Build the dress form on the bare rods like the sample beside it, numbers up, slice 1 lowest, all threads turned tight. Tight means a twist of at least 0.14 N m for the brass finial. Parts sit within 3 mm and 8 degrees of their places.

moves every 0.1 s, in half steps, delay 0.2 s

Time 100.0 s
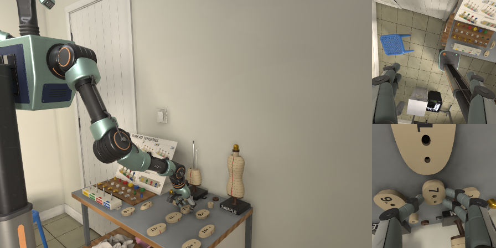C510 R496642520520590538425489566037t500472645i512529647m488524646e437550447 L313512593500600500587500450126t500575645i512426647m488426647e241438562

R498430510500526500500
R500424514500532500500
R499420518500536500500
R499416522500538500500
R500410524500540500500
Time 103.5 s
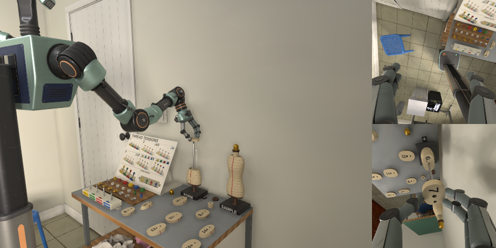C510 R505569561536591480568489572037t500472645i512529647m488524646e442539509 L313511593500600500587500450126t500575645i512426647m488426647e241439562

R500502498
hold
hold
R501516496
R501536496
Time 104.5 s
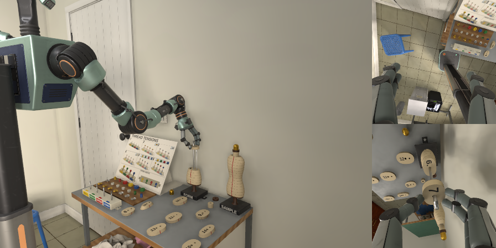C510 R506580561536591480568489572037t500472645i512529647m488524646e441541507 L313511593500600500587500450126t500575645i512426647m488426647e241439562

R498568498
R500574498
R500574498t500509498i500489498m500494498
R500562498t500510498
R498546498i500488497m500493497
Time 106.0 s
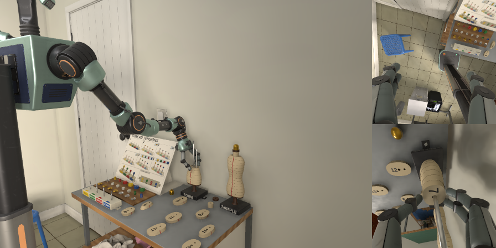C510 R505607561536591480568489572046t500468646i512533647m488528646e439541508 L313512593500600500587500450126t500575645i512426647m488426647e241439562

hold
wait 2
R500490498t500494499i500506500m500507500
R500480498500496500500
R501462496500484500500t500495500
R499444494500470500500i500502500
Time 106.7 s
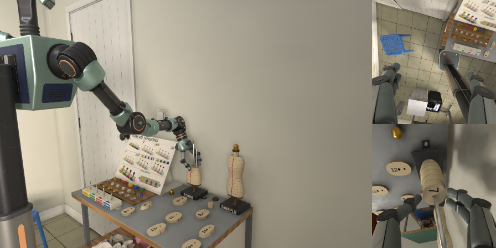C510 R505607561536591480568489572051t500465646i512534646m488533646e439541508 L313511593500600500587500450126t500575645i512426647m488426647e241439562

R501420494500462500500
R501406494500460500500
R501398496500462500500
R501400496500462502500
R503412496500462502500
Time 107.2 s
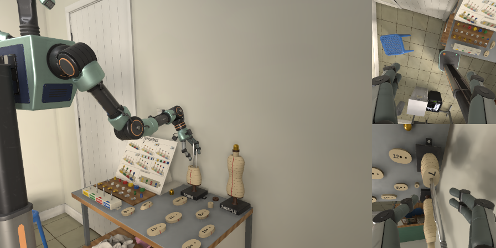C510 R506590561541591490547488588061t500460646i512538646m488538646e438546500 L313511593500600500587500450126t500575645i512426647m488426647e241439562

R499430494500462500500
R479454482500466500500
R458474469500468500500
R440494458500472500500
R428510454500474500500
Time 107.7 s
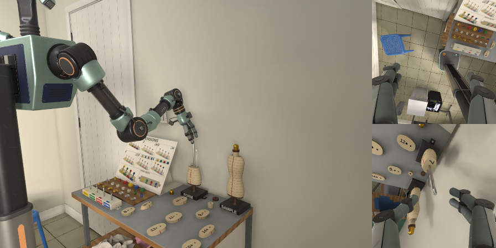C510 R504570560541591505515488598061t500460646i512538646m488538646e442546494 L313512593500600500587500450126t500575645i512426647m488426647e241439562

R420528453498474500500
R420540453498474500500
R422550455500476500500
R424558455500476500500
R430562456500474500500
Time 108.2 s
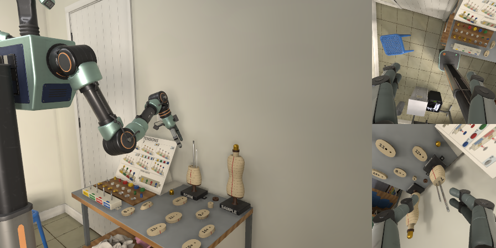C510 R486574549539591514489489599061t500460646i512538646m488538646e433555475 L313511593500600500587500450126t500575645i512426647m488426647e241439562

R432568459500474500500
R434568459500474500500
R432572459500474500500
R433572461500472500500
R433572461500472498500
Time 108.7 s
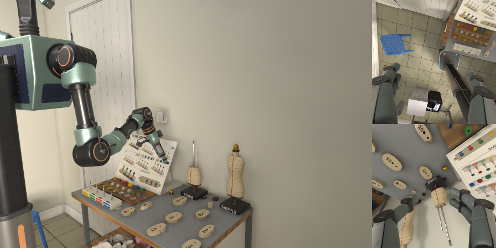C510 R466591538535591523466489594061t500460646i512538646m488538646e414558455 L313511593500600500587500450126t500575645i512426647m488426647e241438562

R432574459500470498500
R432574457502470500500
R430574456502470500500
R432572457500470500500
R434570459500472500500
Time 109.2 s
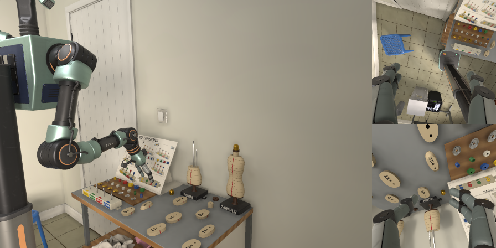C510 R448610528529590531443490582061t500460646i512538646m488538646e394554440 L312512593500600500587500450126t500575645i512426647m488426647e241438562

R435568461502474500500
R445558467502476500500
R456546471500480500500
R476526484
R493508493500496500500
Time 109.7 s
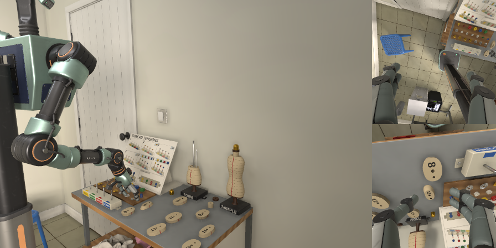C510 R431629519520590538425490565061t500460646i512538646m488538646e382547432 L312512593500600500587500450126t500575645i512426647m488426647e241438562

R500500498
hold
hold
hold
R502512500
R502526500
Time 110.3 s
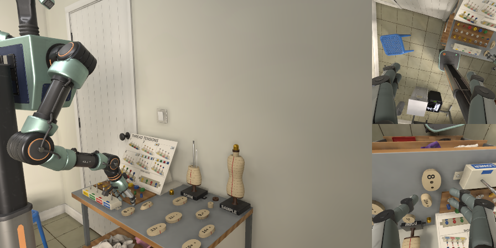C510 R428632517519590539421490561061t500460646i512538646m488538646e381546431 L313512593500600500587500450126t500575645i512426647m488426647e241438562

R502536500502500500500
R502540500
R502536498
R502528498t500504500i500496500m500496500
R500518498t500512500i500488500m500488500
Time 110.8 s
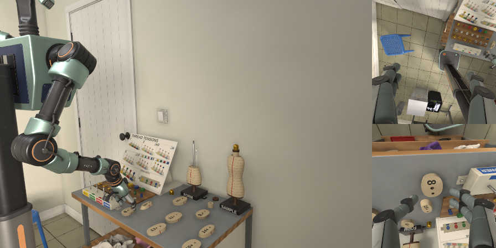C510 R428639517519590540421489561061t500460646i512538646m488538646e382548434 L312511593500600500587500450126t500575645i512426647m488426647e241438562

R500510498t500512500i500488500
R500504498t500502499i500498500m500498500
Rt500505498i500496499m500497499
Rt500509498i500493498m500495499
Rt500511498i500491498m500493499
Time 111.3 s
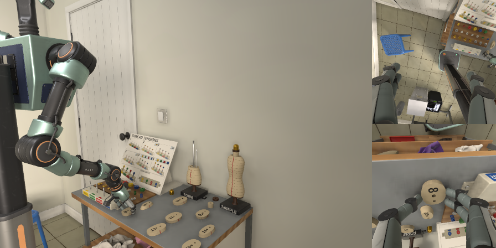C510 R428643517519590540421490561044t500469646i512530647m488529646e384549435 L312511593500600500587500450126t500575645i512426647m488426647e241438562

Rt500510498i500490498m500494499
Rt500510498i500488498m500495499
R500498498
R500482498
R504464501500504500500
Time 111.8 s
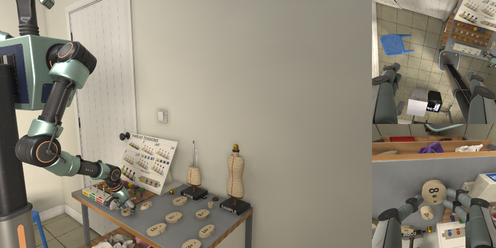C510 R428643517519590540421490561040t500471645i512530646m488525645e384549435 L312512593500600500587500450126t500575645i512426647m488426647e241438562

R519448509500514500500
R537438522500526500500
R552432531500534500500
R559428534500538500500
R561430534500538500500
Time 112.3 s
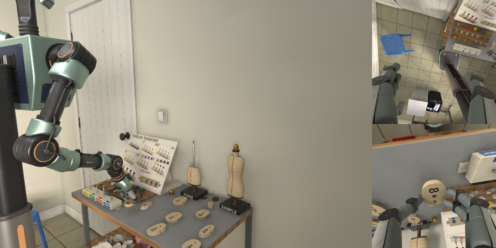C510 R433632520524590537430490571040t500471645i512530647m488525646e383548434 L312511593500600500587500450126t500575645i512426647m488426647e241438562

R561428534500540500500
R561426534500540500500
R558430531500538500500
R556430531500538500500
R556430531500538500500
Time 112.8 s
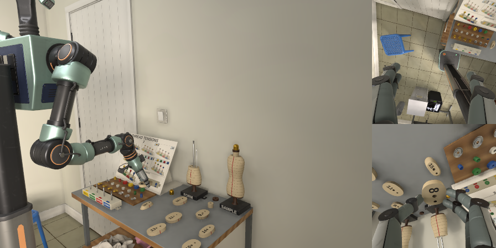C510 R450613529535590526459489591040t500471645i512530647m488525646e389554444 L313512593500600500587500450126t500575645i512426647m488426647e241438562

R556430531500536500500
R558430531500536500500
R556430529500538500500
R556430529500538500500
R556426531500538500500
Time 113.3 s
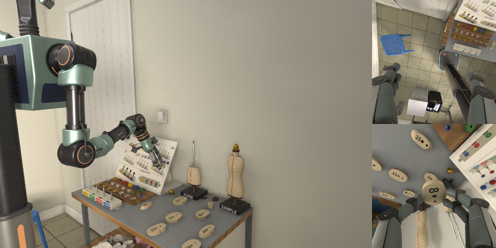C510 R465595537541590513492489599040t500471645i512530647m488525646e401559460 L313512593500600500587500450126t500575645i512426647m488426647e241438562

R556428531500536500500
R560430532500536500500
R565434537500536498500
R574438542500536498500
R580442545503536496500
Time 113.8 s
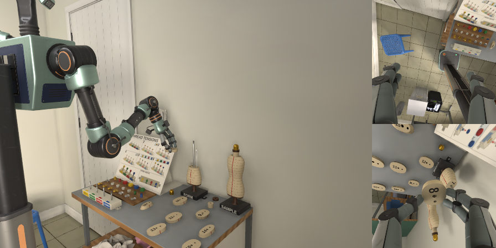C510 R480576546543590499526489596040t500471645i512530647m488525646e418558481 L313512593500600500587500450126t500575645i512426647m488426647e241438562

R588448546503536496500
R588460544502538500500
R569488537500538502500
R546512528499536504500
R520518515500522502500
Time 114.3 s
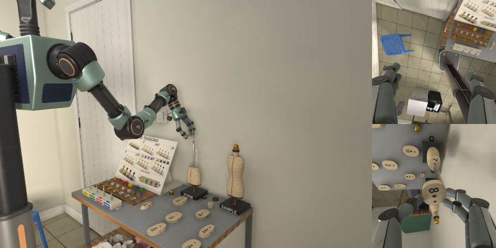C510 R502564558541590485556488582040t500471645i512530647m488525646e438545503 L313512593500600500587500450126t500575645i512426647m488426647e241439562

R506512503502508500500
hold
hold
hold
hold
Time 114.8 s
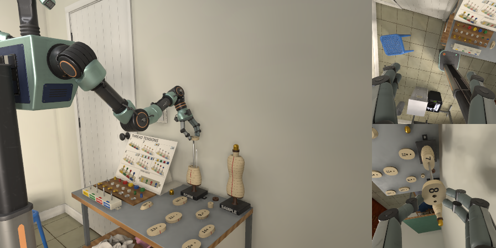C510 R506567561538590479567489573040t500471645i512530647m488525646e442539509 L313511593500600500587500450126t500575645i512426647m488426647e241439562

R500504498
R500508498500498498500
R501510496
R499508496
R501510496
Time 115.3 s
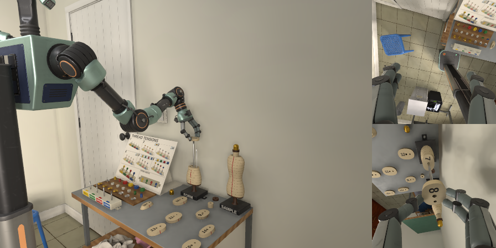C510 R506569561538590479567489574040t500471645i512530647m488525646e442539509 L313512593500600500587500450126t500575645i512426647m488426647e241439562

R500512498
hold
hold
hold
R498498498
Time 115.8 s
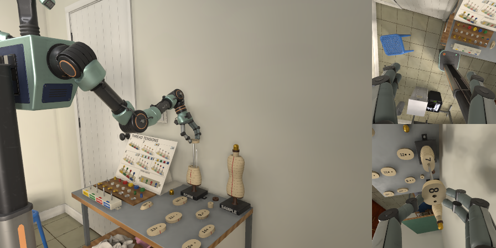C510 R506571561539590479566488574040t500471645i512530647m488525646e441540508 L313511593500600500587500450126t500575645i512426647m488426647e241439562

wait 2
R500518498
R500536498
R500542498
R498538498
R499546496
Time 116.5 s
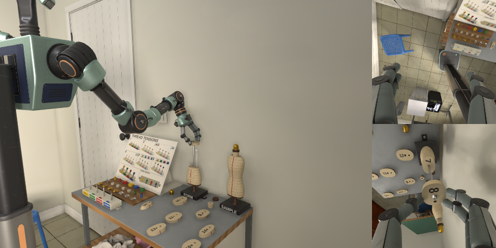C510 R506575561539590479566489574040t500471645i512530647m488525646e441540508 L313511593500600500587500450126t500575645i512426647m488426647e241439562

R501556496
R500572498
R500584498
R498578498
R498560498
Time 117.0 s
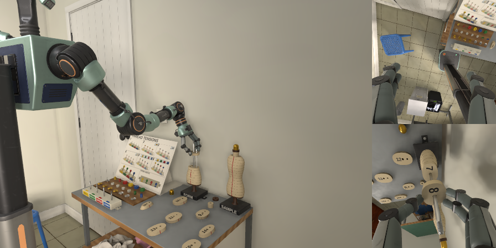C510 R506590561538590479567489574040t500471645i512530647m488525646e439542507 L313511593500600500587500450126t500575645i512426647m488426647e241439562

R498536498
R500520498t500507499i500491498m500496499
R500508498t500502500i500497500m500499500
Rt500499500i500501500m500501500
Rt500498500i500502500m500503500
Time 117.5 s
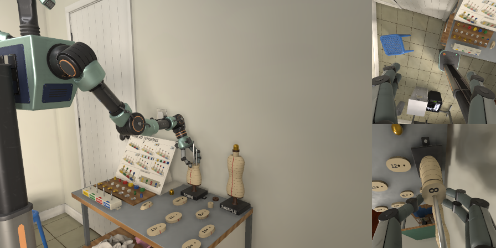C510 R506604561539590479567489574040t500471645i512530647m488525646e438542508 L313511593500600500587500450126t500575645i512426647m488426647e241439562

Rt500497500i500503500m500504500
Rt500497500i500503500m500504500
Rt500497500i500502500m500505500
Rm500505501
hold
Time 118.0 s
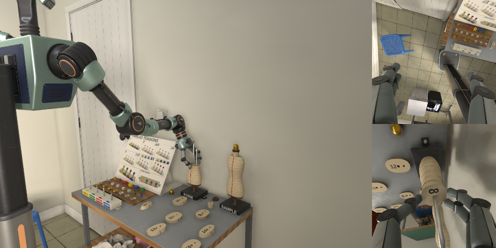C510 R506605561539590479566488574046t500468645i512533647m488528646e438542508 L313512593500600500587500450126t500575645i512426647m488426647e241439562

Rt500499500
hold
Rm500501500
hold
Rt500496500i500504500m500505500
R498492498t500493500i500506500m500507500
R498482498500498500500
R501464496500484500500
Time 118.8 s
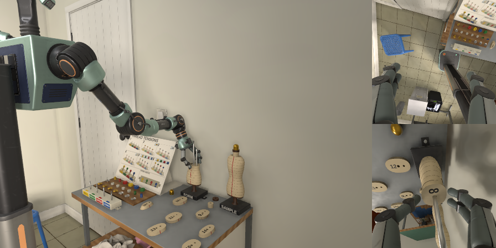C510 R506605561539590479566488574055t500464645i512536647m488535647e438542508 L313511593500600500587500450126t500575645i512426647m488426647e241439562

R501448496500470500500
R501428494500464500500
R501410494500460500500
R503402494500460500500
R501406496500462500500
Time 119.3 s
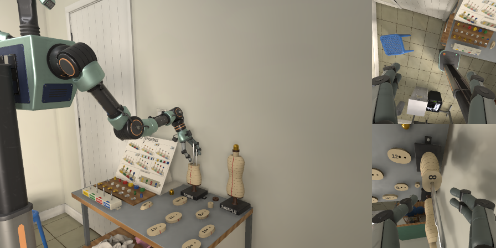C510 R506591561542590488549488586064t500459645i512540647m488540647e437545502 L313511593500600500587500450126t500575645i512426647m488426647e241439562

R503418496500462500500
R501432492500462502500
R497442471500462502500
R492448448500464500500
R494474426500466500500
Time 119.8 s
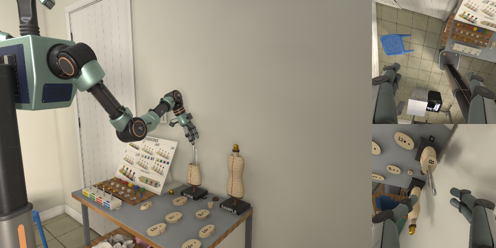C510 R506570560543590504516488598064t500459645i512540647m488540647e442546495 L313512593500600500587500450126t500575645i512426647m488426647e241439562

R499504415500468500500 L499498494
R506540414500470500500
R509568418500470500500
R513586431500472502500
R516594440500470502500
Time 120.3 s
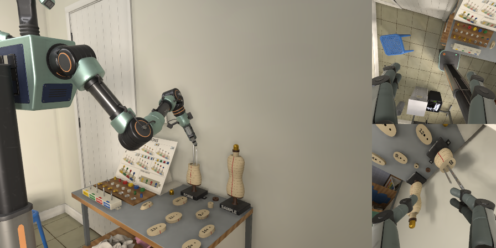C510 R506571541541590516486488598064t500459645i512540647m488540647e452544466 L313511593500600500587500450126t500575645i512426647m488426647e241439562

R514596450500470500500
R514598452500470498500
R514598452500470498500
R514598450500468500500
R512594449500466500500
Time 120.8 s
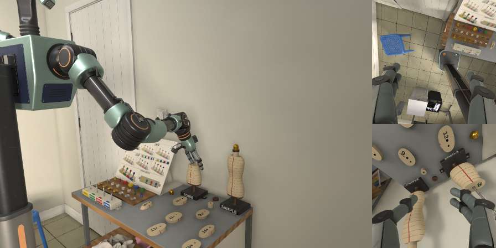C510 R510596527535590526460489591064t500459645i512540647m488540647e454537442 L313512593500600500587500450126t500575645i512426647m488426647e241438562

R510598447500464498500
R510592447500466498500
R510588449500466498500
R511576455500470498500
R508562465500474500500
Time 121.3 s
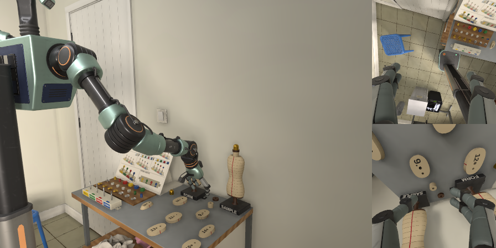C510 R513621514526590535434489575064t500459645i512540647m488540647e450538438 L313511593500600500587500450126t500575645i512426647m488426647e241438562

R505534479
R499510492498494498500
R498498498498498498500
hold
R498500498
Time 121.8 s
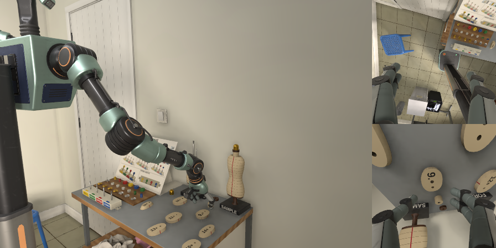C510 R514633508521590539424490564064t500459645i512540647m488540647e449541441 L313512593500600500587500450126t500575645i512426647m488426647e241438562

R498518498
R496536499
R496544499
R496540499t500504500i500496500m500496500
R496528499t500512500i500488500m500488500
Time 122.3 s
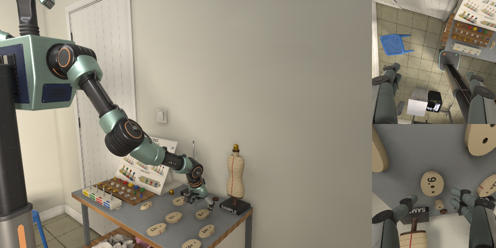C510 R514638508521590539424490564064t500459645i512540647m488540647e448543444 L313512593500600500587500450126t500575645i512426647m488426647e241438562

R498516498498500500500t500512500i500488500m500488500
Rt500503500i500497500m500497500
Rt500506499i500495499m500496499
R498500498t500510498i500491498m500494499
hold
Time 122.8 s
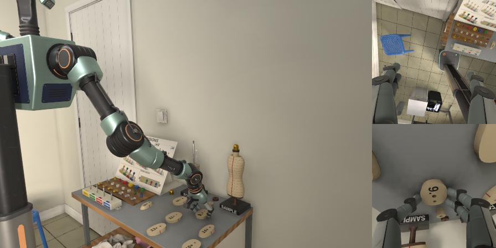C510 R514643508521590538424491564048t500467646i512533647m488531647e447545450 L313512593500600500587500450126t500575645i512426647m488426647e241438562

Rt500511498i500488498m500494499
Rt500511498i500487498m500494499
R498496498
R500482498
R500464500
R495446503500508498500
R489434508500518498500
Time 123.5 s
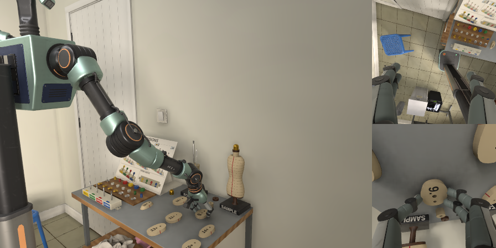C510 R514642508521590538424491564043t500469645i512532647m488526646e447545449 L313512593500600500587500450126t500575645i512426647m488426647e241438562

R484424514500526498500
R485420520502530498500
R486416524502532500500
R485412528502534500500
R485410532502536500500
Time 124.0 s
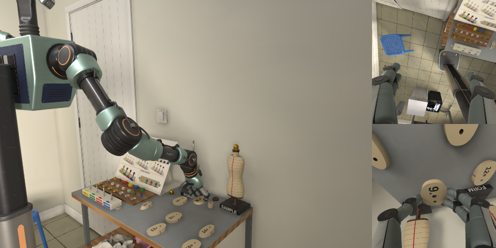C510 R511625511528590534435492576043t500469645i512532647m488526646e448539437 L313511593500600500587500450126t500575645i512426647m488426647e241438562

R484410534502536500500
R486410538502538500500
R485408540502540498500
R487410544502540498500
R487412546502540500500
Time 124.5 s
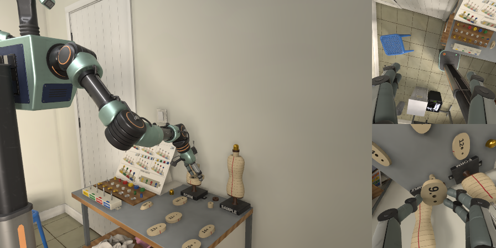C510 R508602520538589524463491592043t500469645i512532647m488526646e452535435 L313512593500600500587500450126t500575645i512426647m488426647e241438562

R488418547502538500500
R490422549502540500500
R492426551502540500500
R492434551500540500500
R493444554500538500500
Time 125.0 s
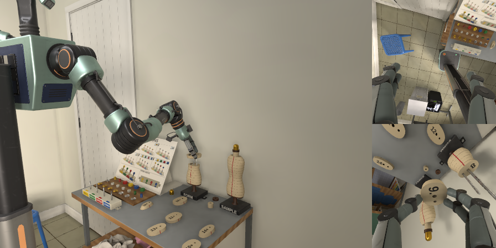C510 R505579532545589511498489599043t500469645i512532647m488526646e450544453 L313511593500600500587500450126t500575645i512426647m488426647e241438562

R495450556500540500500
R497460556500540500500
R499468557500538500500
R503480559502538502500
R507490560502540502500
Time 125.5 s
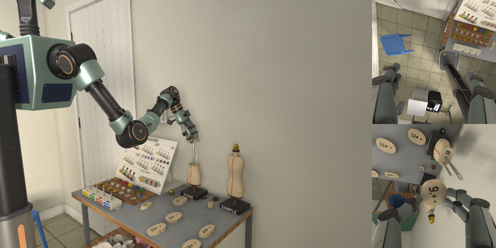C510 R504566546545589495533488594043t500469645i512532647m488526646e444548486 L313512593500600500587500450126t500575645i512426647m488426647e241438562

R506508550499538504500
R506522539501536504500
R505522521502522502500
R503514507
hold
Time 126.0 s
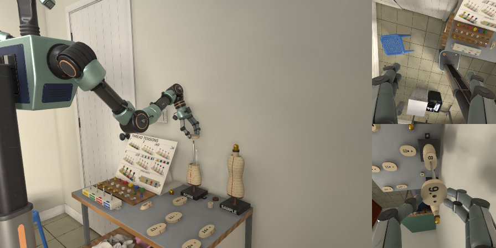C510 R505566560538590480564490576043t500469645i512532647m488526646e442539509 L313512593500600500587500450126t500575645i512426647m488426647e241438562

hold
hold
hold
R501502496
R499506494500502498500
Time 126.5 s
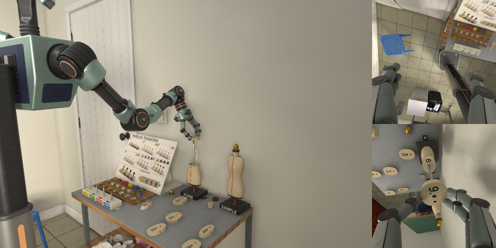C510 R506567561537590479566490574043t500469645i512532647m488526646e442538510 L313511593500600500587500450126t500575645i512426647m488426647e241439562

R499508494
R499508496
R499510496
R498510498
R500506498
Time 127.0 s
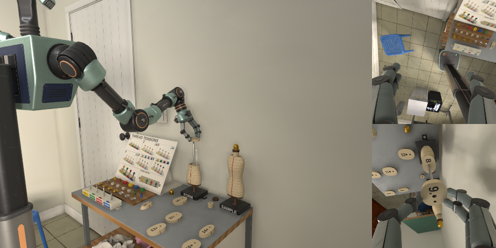C510 R506569561538590479567489573043t500469645i512532647m488526646e442539509 L313512593500600500587500450126t500575645i512426647m488426647e241438562

hold
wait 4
R499498496
hold
hold
hold
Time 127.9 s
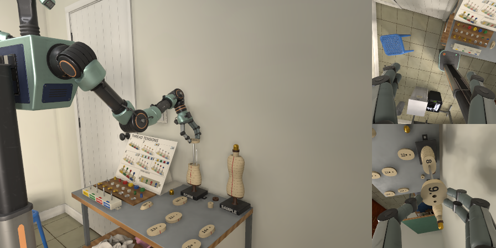C510 R506571561538590479567489573043t500469645i512532647m488526646e442539509 L313512593500600500587500450126t500575645i512426647m488426647e241438562

R501518496
R500536498
R498542498
R498538498
R499544496
R501550496
